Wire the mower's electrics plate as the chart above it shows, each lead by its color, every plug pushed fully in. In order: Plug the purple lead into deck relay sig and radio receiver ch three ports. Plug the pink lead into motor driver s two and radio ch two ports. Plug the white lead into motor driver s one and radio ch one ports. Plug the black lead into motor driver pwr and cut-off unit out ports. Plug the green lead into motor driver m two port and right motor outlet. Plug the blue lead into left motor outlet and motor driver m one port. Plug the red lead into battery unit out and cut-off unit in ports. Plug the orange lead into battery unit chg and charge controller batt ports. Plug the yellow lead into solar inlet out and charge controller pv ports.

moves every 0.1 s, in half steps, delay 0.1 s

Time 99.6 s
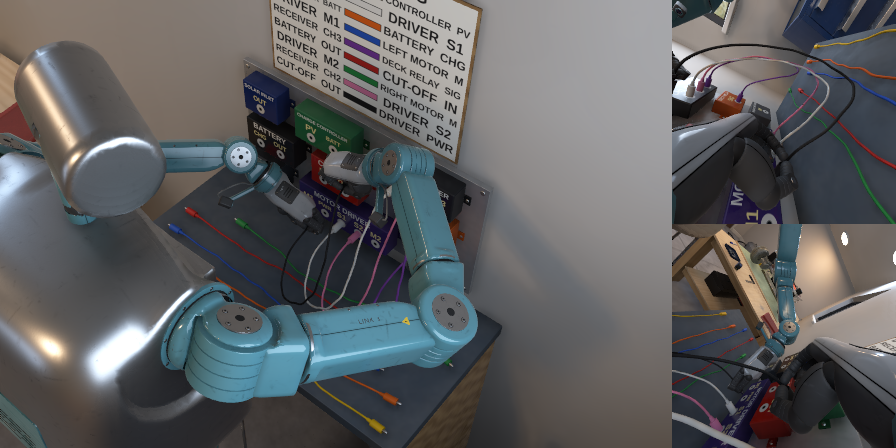C548 R507758509500593538415481548000t517536606i519553608m507544567e538727412 L491805526532593516421517559000t517464607i519447608m507456568e391749519

hold
hold
hold
hold
hold
R503494490495500494500
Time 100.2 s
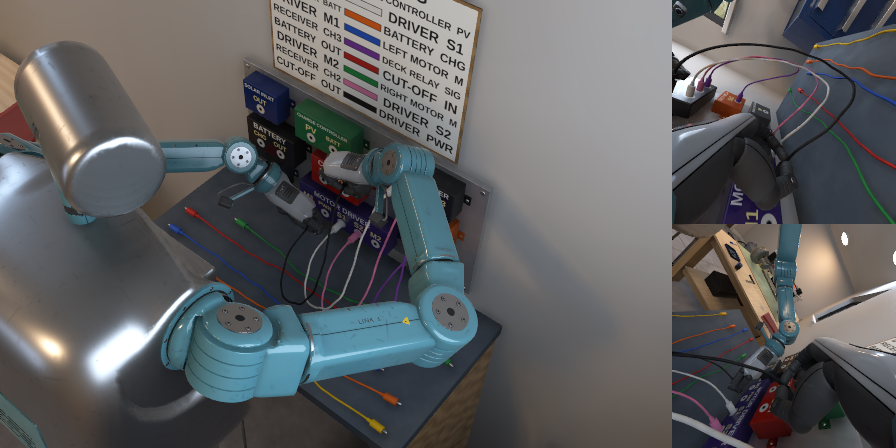C548 R507758509500593538415481548000t517536606i519553608m507544567e538727412 L491805526532593516421517559000t517464607i519447608m507456568e391749519

R507488479493500489500
R515488465488500479500
R521498454484500472500
R521506460485500474500
R517512474489500482500
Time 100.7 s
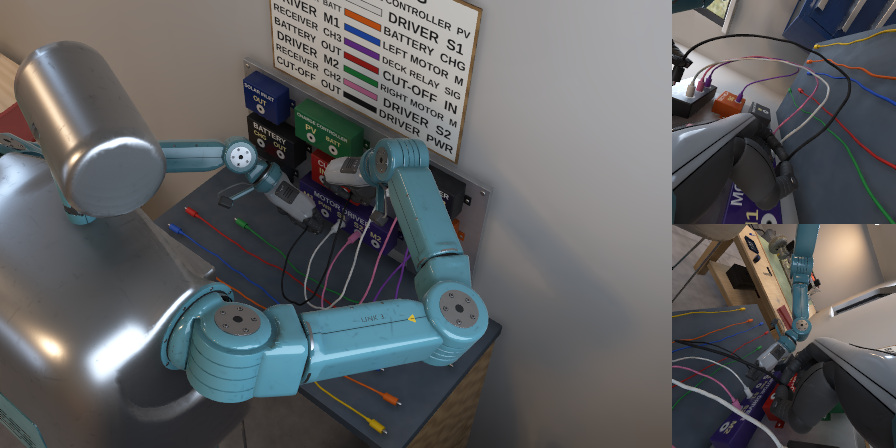C548 R512757500516594529413500549000t517536606i519553608m507544567e541722409 L491805526532593516421517559000t517464607i519447608m507456568e391749519

R510510488
hold
hold
R500500500
hold
hold
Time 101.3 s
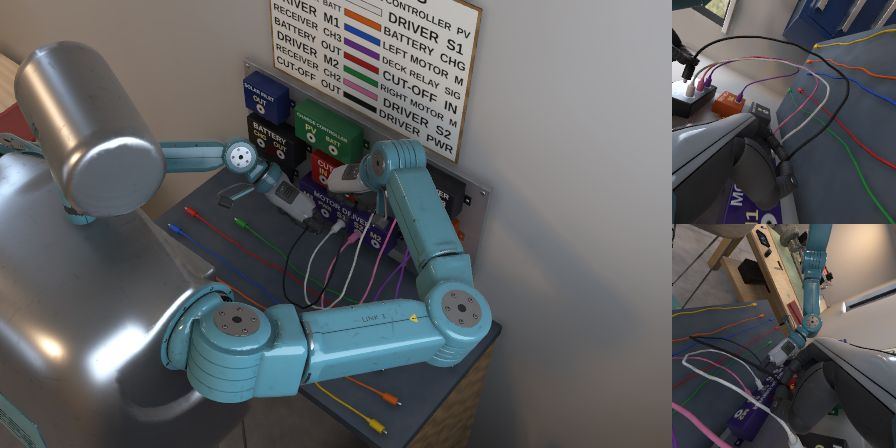C548 R514759498521594525413506549000t517536606i519553608m507544567e542721408 L491805526532593516421517559000t517464607i519447608m507456568e391749519

hold
L501498503
L503498505501500498500
L506498506503498499500
L508498507
L508498509
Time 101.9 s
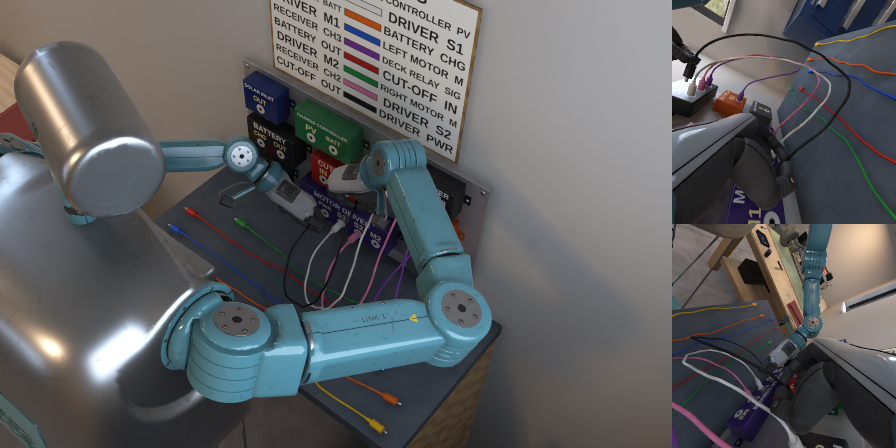C548 R514759498521594525413506549000t517536606i519553608m507544567e542721408 L492805527533593517421517559000t517464607i519447608m507456568e391749519

L506500508
L506500508
L508498509
L507498511
L507498513
